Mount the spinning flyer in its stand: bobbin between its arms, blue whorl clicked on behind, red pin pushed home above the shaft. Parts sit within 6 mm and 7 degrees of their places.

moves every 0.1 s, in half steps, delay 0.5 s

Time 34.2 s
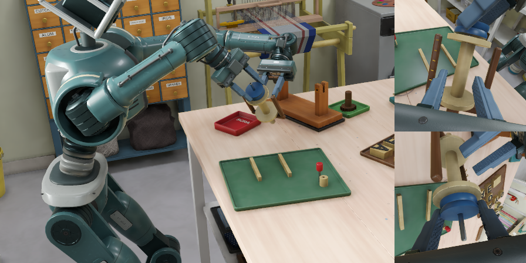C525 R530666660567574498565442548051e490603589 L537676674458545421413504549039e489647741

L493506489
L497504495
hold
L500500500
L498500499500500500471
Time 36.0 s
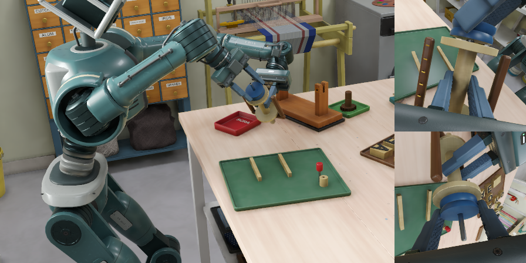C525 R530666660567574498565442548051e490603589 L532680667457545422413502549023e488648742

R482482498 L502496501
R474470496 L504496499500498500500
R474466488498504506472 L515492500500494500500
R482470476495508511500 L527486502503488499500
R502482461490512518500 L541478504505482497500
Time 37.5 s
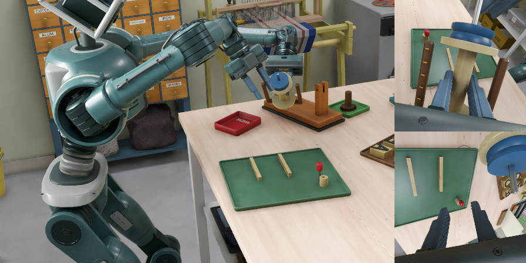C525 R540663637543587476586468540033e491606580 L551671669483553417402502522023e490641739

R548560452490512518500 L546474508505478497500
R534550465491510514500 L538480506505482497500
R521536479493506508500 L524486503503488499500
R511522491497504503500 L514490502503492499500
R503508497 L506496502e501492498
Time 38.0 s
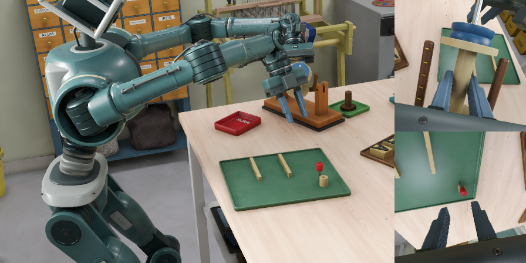C525 R556676621525590464594487532033e496616582 L563665670498558419400502504023e491637736

Le501492498
R500498500500500500500
hold
hold
hold
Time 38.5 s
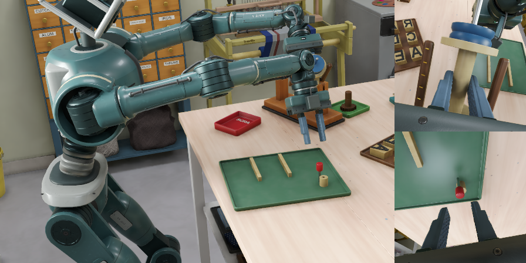C525 R564688612511589457597500524033e499628591 L572661672511561422401504489023e493633733

R499510496
R502522488
R505540478
R506550475
R504550474
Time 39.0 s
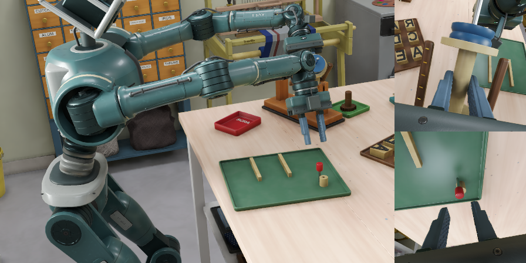C525 R564688612511589457597500524033e499628591 L572661672511561422401504489023e493633733

R504540480
R502526486
R500516492
R501506496
hold
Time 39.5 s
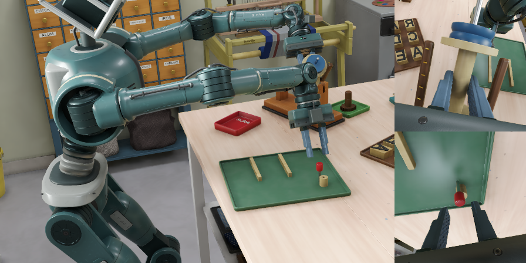C525 R565698607511589456597500524033e500633588 L572661672511562422401504489023e493633733

hold
R499500502500502500474
hold
hold
hold
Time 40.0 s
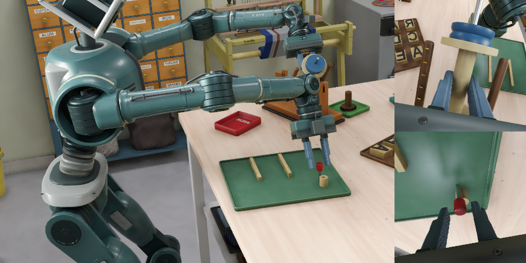C525 R566702605511589456597500524033e500635587 L572661672511561422401504489023e493633733

hold
hold
hold
hold
R499492497
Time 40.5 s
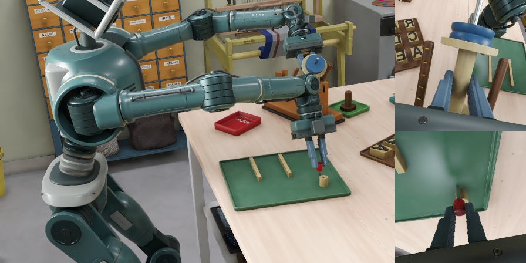C525 R566702605510589456597500523016e500635587 L572661672511561422401504489023e493633733

R499484497
R499474502
R500468508503500499500
R500468519508504496500
R500472527513506493500
R499486537518510491500
R498498546523512488500
R500506546523512488500
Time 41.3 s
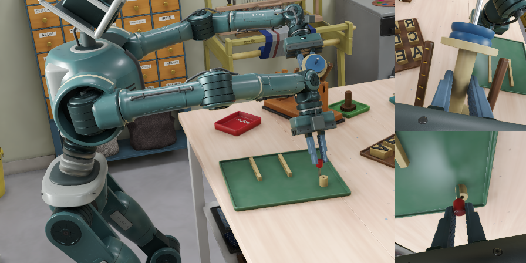C525 R566698605510589456597500523016e500634587 L572661672511561422401504489023e493633733

R502506540520510489500
R499506529514506494500
R498504518509504497500
R499502510505502497500
hold
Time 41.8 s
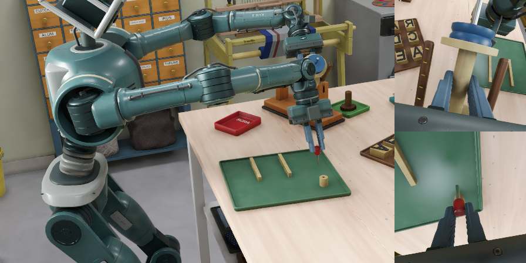C525 R566694615516594471598488513016e500630585 L572661672511561422401504489023e493633733

hold
hold
R499500502503502499500 L500500506502500501500
R500498508506504495500 L501502511504498501500
R499498516513508493500 L500502519508494502500
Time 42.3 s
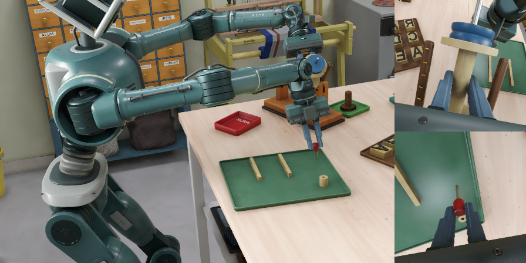C525 R566695620518596478598483508016e500631584 L572661672511561422401504489023e493633733

R497498524519510491500e498490480 L500504527511492504500
R496496532524512489500 L501504538515490505500
R494494540528514486500 L501508544517488507500
R491494548530516484500 L502506547517488507500
R490494553530516484500 L500508546517488505500
R490492560530516484500 L502506549519488506500
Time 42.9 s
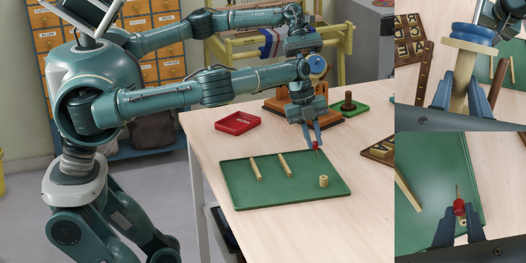C525 R566695623521596483598479503016e499630583 L572662675512565425401503487023e492632733

R487490563529516486500 L501506551519488506500
R489490563529516486500 L502504549517488505500
R488490565530516484500 L502506549517486505500
R489490570530514484500 L500506548519486506500
R491490570530514484500 L500506546519488506500
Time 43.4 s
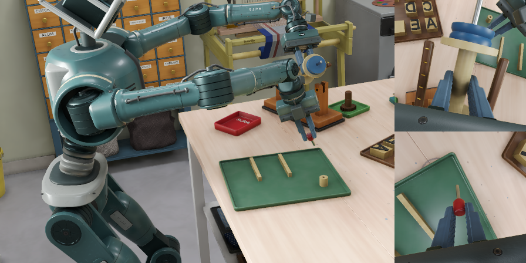C525 R564694635533594504593468483016e499628576 L573664686516576437403501476023e491629736

R495490570530516484500 L500506546517488505500
R497490570530516484500 L501508544517488505500
R498488573530516484500 L499506544519488506500
R501488570529516486500 L500506540519488506500
R506488569529516486500 L501508538519488508500
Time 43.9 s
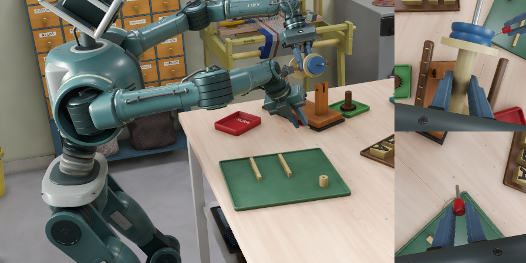C525 R561691654549583525583463459016e499629576 L573666701518587455407500464023e489625737

R513488567530516484500 L499510535517488507500
R518490562530516484500e501530542 L498510533517488505500
R521490559530516484500 L499508529517488505500e502490486
R523490549526514485500 L499508525517488505500
R521492540523512488500 L500506519515490505500
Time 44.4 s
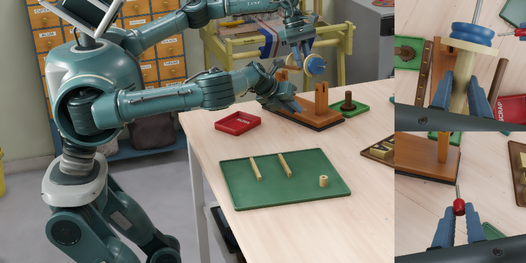C525 R561688671563569536572466440016e500632583 L573668711517594470411502455023e489623736

R516494528517508493500 L498506512510494503500
R511496518510506495500 L500504506506496502500
L499500504
hold
hold
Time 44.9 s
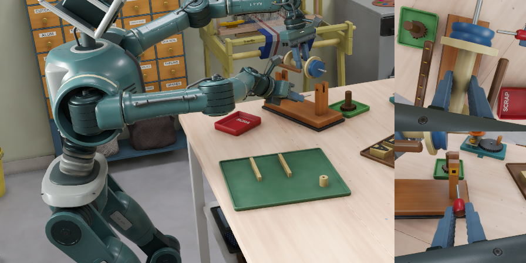C525 R567685688577548542558476422016e500643596 L573672719514598488417505445023e491621732

hold
R500500500 L498506499501500498500
L497518497503500497500
L497532497504500495500
L495542494502500492500
L497546497
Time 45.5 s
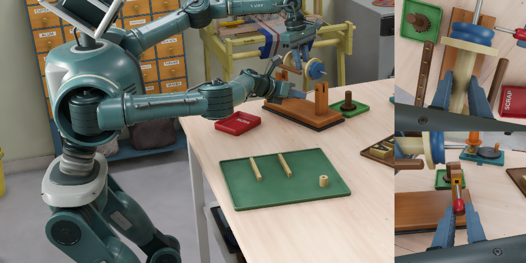C525 R568685690579544542555478420016e499645598 L573672720514599491418506444023e491621732

L499542497501500498500
L501534498
L499526497
L498516499
L498506499
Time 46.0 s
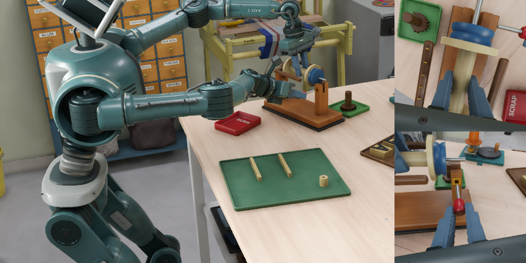C525 R568685690579544542555478420016e499645598 L573679719517598493418510444023e489622736

hold
hold
hold
hold
hold
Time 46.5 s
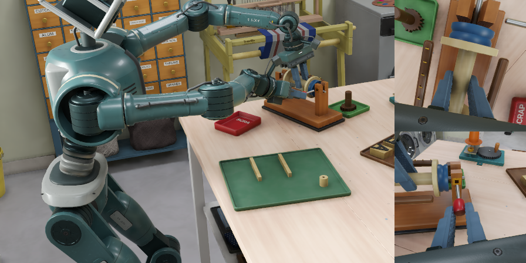C525 R568685690579544542555478420016e499645598 L573688719518598493418511444023e489626738

L499498497
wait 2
R502500501501500498500
R504502501
R505502504503500499500
R508502507503500497500 L497498497
